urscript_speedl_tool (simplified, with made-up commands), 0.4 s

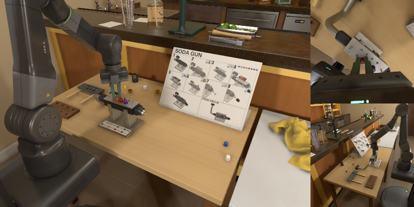R -178 493 845, 0 100 0, 97 0 24, 13. Base. Camera 1416, -1 54 84, 100 2 0

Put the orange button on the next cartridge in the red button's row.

speedl(in_tool([0.001, 0.000, 0.000, 0.00, 0.00, 0.00]), a=5)
rq_move(190)
set_base([0.000, 0.000, 0.000])
